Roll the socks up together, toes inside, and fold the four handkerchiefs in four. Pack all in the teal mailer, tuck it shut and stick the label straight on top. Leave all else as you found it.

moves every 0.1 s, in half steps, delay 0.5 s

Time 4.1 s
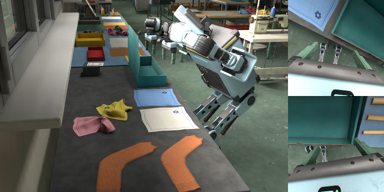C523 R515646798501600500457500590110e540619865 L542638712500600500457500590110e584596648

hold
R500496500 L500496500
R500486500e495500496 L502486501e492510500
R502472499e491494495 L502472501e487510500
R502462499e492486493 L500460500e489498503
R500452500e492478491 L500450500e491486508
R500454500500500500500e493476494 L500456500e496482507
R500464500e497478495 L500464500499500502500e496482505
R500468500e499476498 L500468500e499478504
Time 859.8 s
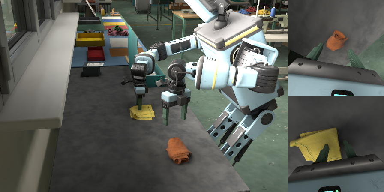C523 R496677617500600500483500599047e524617688 L534641512500600500582500557080e610590502

R502502494500500500494
R502504494
R500504494500500500493
R500502494
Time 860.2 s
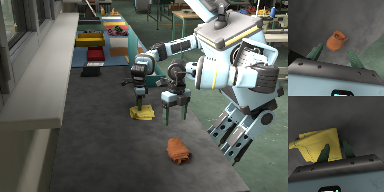C523 R497678617500600500483500599038e525617688 L534641512500600500582500557080e610590502

R501504496500500500496
R501504496
R501504496500500500494
R502504494
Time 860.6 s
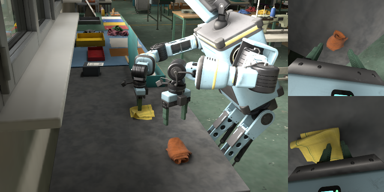C523 R497678616500600500483500599031e525618687 L534641512500600500582500557080e610590502

R502504494500500500495
R502504494
R500504494500500500496
R500504494
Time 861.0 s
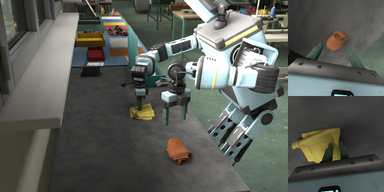C523 R497678615500600500483500599015e525618686 L534641512500600500582500557080e610590502

R502504494
R502504494
hold
R501504498
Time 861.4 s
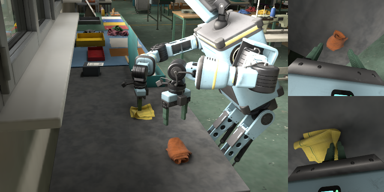C523 R497678614500600500483500599007e526618685 L534641512500600500582500557080e610590502

hold
hold
hold
hold
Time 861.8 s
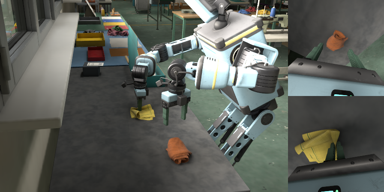C523 R497678613500600500483500599007e526618683 L534641512500600500582500557080e610590502

R501482498
R501464496501500498500
R502452494
R504452495502502499495
R506450495
R509450496500498500500
R513450500
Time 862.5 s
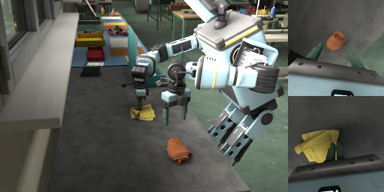C523 R497675612500600500483500599005e525616683 L534641512500600500582500557080e610590502

R511448499
R511448499e496468501
R511448497
R513450500
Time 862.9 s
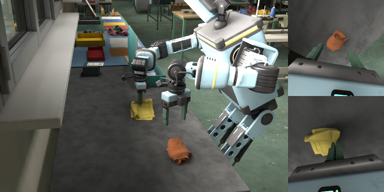C523 R498666611500600501484499599003e525612682 L534641512500600500582500557080e610590502

R514452502500498500500
R520460523
R529468544
R532474553
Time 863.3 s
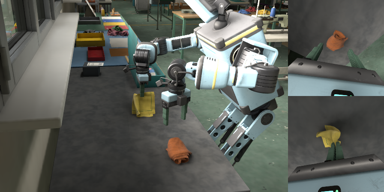C523 R501655611500600500483500599003e524606683 L534641512500600500582500557080e610590502

R532476555e489480559
R532476553e491466560
R534474554e494470557
R534474554e497468560
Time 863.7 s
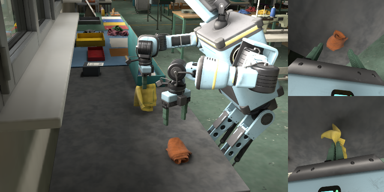C523 R505644614500600500482500598003e522602689 L534641512500600500582500557080e610590502

R532474555e500464556
R532474555501500498500
R532474555
R519482562499500498500
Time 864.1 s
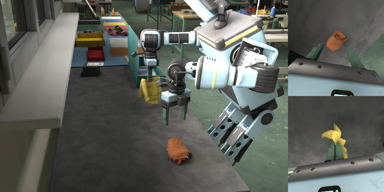C523 R511639624499600500482500598003e520598699 L534641512500600500582500557080e610590502

R505488568497500497500
R498492570494500498500
R496492570494500498500
R499490568494500498500
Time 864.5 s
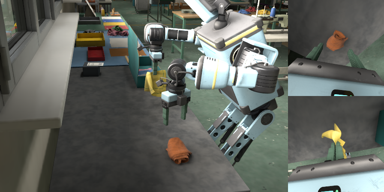C523 R519633638500600500482500598003e520591714 L534641512500600500582500557080e610590502

R499490568494500498500e527498572
R498492570496500499500
R497492566496500499500
R499494539
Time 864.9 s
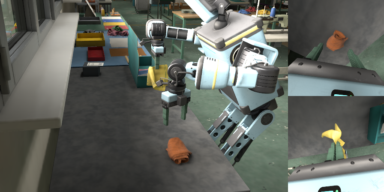C523 R521630652501600497482503598003e523593730 L534641512500600500582500557080e610590502

R500498513
R500500500
hold
hold
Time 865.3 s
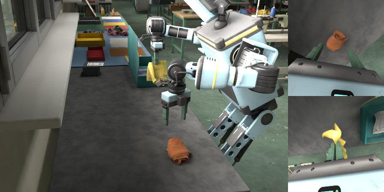C523 R521628666501600493482507598003e528593743 L534641512500600500582500557080e610590502

hold
hold
hold
hold
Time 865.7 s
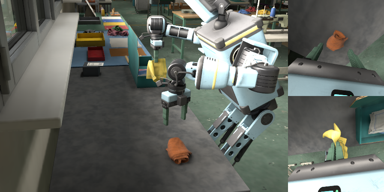C523 R521627671502600492482508598003e531593748 L534641512500600500582500557080e610590502

hold
hold
hold
hold
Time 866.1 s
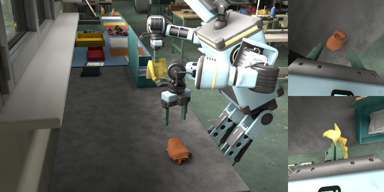C523 R521627671502600492482508598003e531593748 L534641512500600500582500557080e610590502

hold
hold
hold
hold
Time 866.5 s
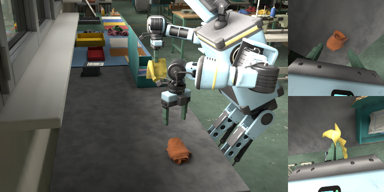C523 R521627671502600492482508598003e531593748 L534641512500600500582500557080e610590502

hold
hold
hold
hold
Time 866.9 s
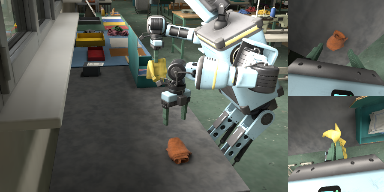C523 R521627671502600492482508598003e531593748 L534641512500600500582500557080e610590502

hold
R494500529496500499500
R487498559492500500500
R486498571490500499500
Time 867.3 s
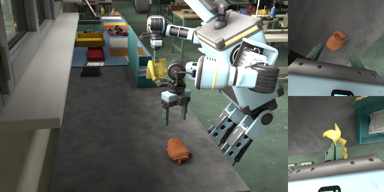C523 R521627671502600492482508598003e531593748 L534641512500600500582500557080e610590502

R484498570492500498500
R484496568492500498500
R485498566492500498500
R485506564494500500500
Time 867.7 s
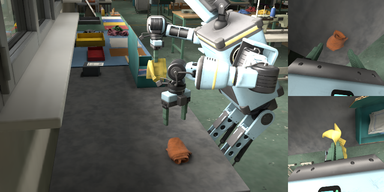C523 R520627675502600491482510598003e534595754 L534641512500600500582500557080e610590502

R485516560494500500500
R486520556494502498500e544502536
R486520554494500498500
R486518556494500500500
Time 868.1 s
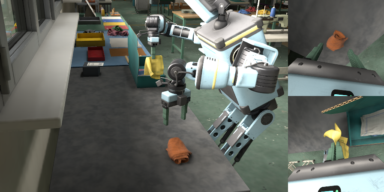C523 R516627690503599484482517597003e545597767 L534641512500600500582500557080e610590502

R487522552
R492532533496500499500
R497542512496500499500
R500546500
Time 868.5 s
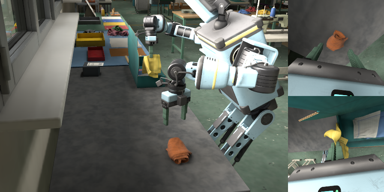C523 R513630703504598479483521596003e555598775 L534641512500600500582500557080e610590502

R501546498498500499500
R500544500496500499500
R500544500
R499542502496500501500
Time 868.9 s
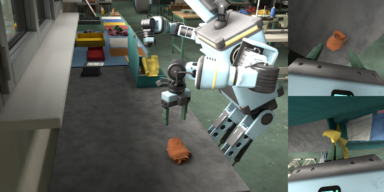C523 R511635711504597475483525595003e560599778 L534641512500600500582500557080e610590502

R499538502496500501500
R499534504496500499500
R501532504494500498500
R499524512492500500500
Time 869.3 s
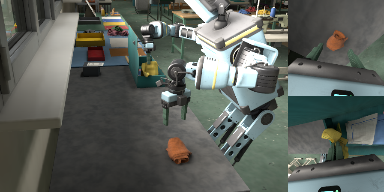C523 R511644711505596473483527595003e562601779 L534641512500600500582500557080e610590502

R496518520492500500500
R495512524492500500500
R497512524490500497500
R495512526490500497500
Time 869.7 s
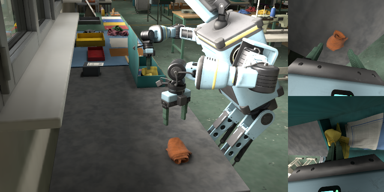C523 R511653712506596471483530594003e563603780 L534641512500600500582500557080e610590502

R494514527490500497500
R495512532488500499500
R495512532488500499500
R495512530488500499500
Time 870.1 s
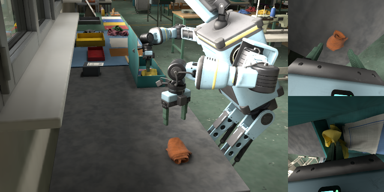C523 R510657716506593464483536592003e568603782 L534641512500600500582500557080e610590502

R496514528488500497500
R496514528490500497500
R496514528490500497500
R495514526490500499500
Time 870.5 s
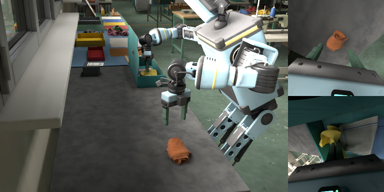C523 R509660721508590458484543589003e570603783 L534641512500600500582500557080e610590502

R496516522490500499500
R496514520490502499500
R496514520492502498500
R497512516494500498500
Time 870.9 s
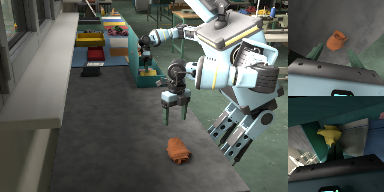C523 R508663727509586450484551585003e572603784 L534641512500600500582500557080e610590502

R499510512494498498500
R499510512496500499500
R499510510496500499500
hold
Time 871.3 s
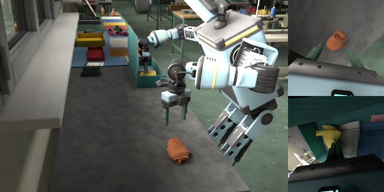C523 R507666733510581443486558580003e573604785 L534641512500600500582500557080e610590502

hold
hold
hold
R499498504500500500510
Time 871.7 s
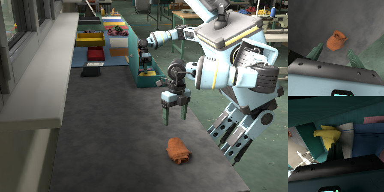C523 R507668736511579440486561578003e573605784 L534641512500600500582500557080e610590502

R498494506500500500524
R498494506
R499494504502500501518
R499494504
R499490504504500501500
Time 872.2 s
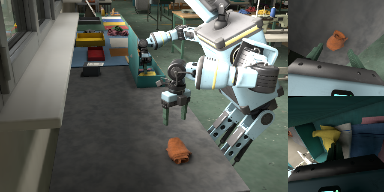C523 R507669736511579439486562578003e573605784 L534641512500600500582500557080e610590502

R500476506510500503500
R502460507516500503500
R505452506520500504500
R503450505520500504500
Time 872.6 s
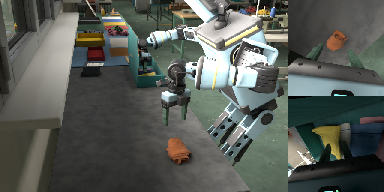C523 R506667737511579440486561578040e573605784 L534641512500600500582500557080e610590502

R503450505520500504500
R503450503520500504500
R508454494522500502500
R515458484524500503500
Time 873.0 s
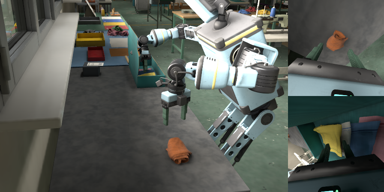C523 R507661739509584447485554583040e575602785 L534641512500600500582500557080e610590502

R517460478526500505500
R517460478527500506500
R517458478526500503500
R516462482524500503500e477492493
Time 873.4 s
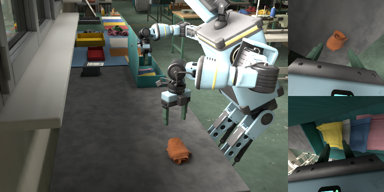C523 R508650740507592461483540590040e576600786 L534641512500600500582500557080e610590502

R510476488516500503500
hold
hold
hold
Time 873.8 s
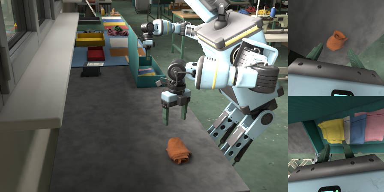C523 R511642735503598480482520596040e574599785 L534641512500600500582500557080e610590502

R500500500 L501502498500486500500
L502504499500474500504
L502504499500468500500
L502504499500468500505
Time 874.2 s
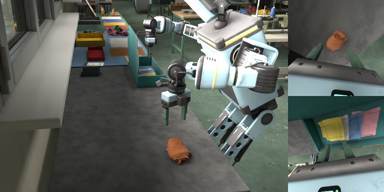C523 R513638733501599490482510598040e572598784 L534641512500600500582500557080e610590502

L503504497500468500500
L503504497500468500500
L502504499500468500500
L502504499500470500503
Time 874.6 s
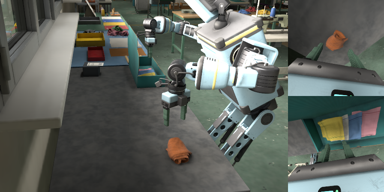C523 R513638733502599490482511598040e572598784 L534642512500600500576500565080e610590502

L502504499499470502500
L502504499499468502500
L502504499500468500500
L502506499500470500504
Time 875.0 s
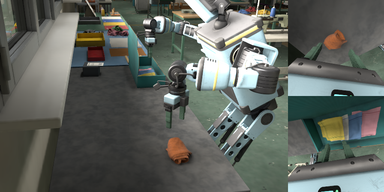C523 R513638733502599489482511598040e572598784 L535643511500600500556500583085e611591501

L502506499500470500500
L502504499500468500500
L502504499500468500500
L502504499500468500504e502496499
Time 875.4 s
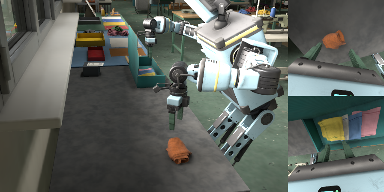C523 R513638733502599489482511598040e572598784 L536644511500600500535501594088e612592501

L503504497500468500500
L503504497500470500500
L502506499500470500500
L502504499500468500504
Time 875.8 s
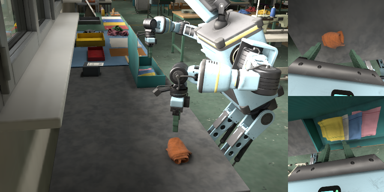C523 R513638733502599489482511598040e572598784 L536644511500600500515500599092e612592501

L502504499500468500500
L502504499500468500500
L502506499500468500500
L503508497500468500500
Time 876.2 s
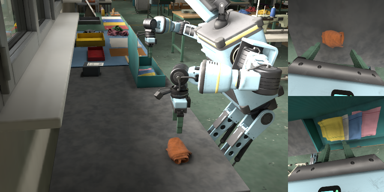C523 R513638733502599489482511598040e572598784 L537646510500600500488500599096e613592501

L503508497499468502500
L502508499499468502503
L502510499500468500500
L502510499500466500500e501496498
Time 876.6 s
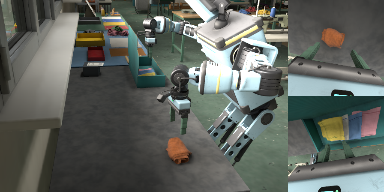C523 R513638733502599489482511598040e572598784 L537646510500600500467500594100e613592501

L502510499500466500500
L502508499500468500500
L502508499500468500500
L502508499500466500503
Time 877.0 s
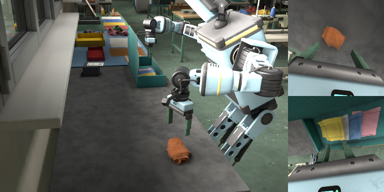C523 R513638733502599489482511598040e572598784 L538648510500600500445500583103e614593501

L502510499500466500500
L502508499500468500500
L503508497500468500500
L503510497500466500500
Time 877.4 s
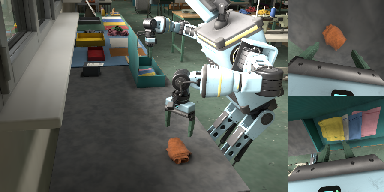C523 R513638733502599489482511598040e572598784 L538650509500600500426500567103e615593501

L502510499500466500500
L501508498499468502500
L501508498499468502500
L503510497500466500503
